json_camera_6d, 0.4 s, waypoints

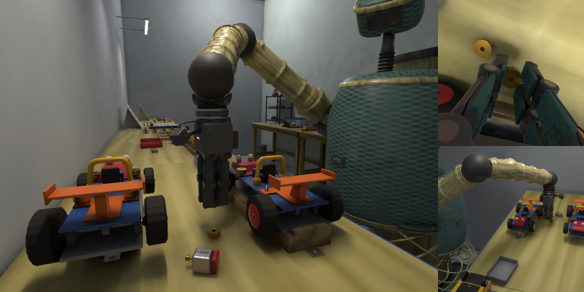R -12 98 478, 1 98 18, -35 -16 92, 20. Camera 246, 0 -98 -18
{"arm": {"position": [-0.012, 0.098, 0.478], "rotation": [-0.938, 0.068, -0.340, -0.346, -0.162, 0.924], "gripper": 0.020}}

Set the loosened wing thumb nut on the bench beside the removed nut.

{"arm": {"position": [-0.024, 0.135, 0.486], "rotation": [-0.953, 0.058, -0.299, -0.304, -0.166, 0.938], "gripper": 0.011}}
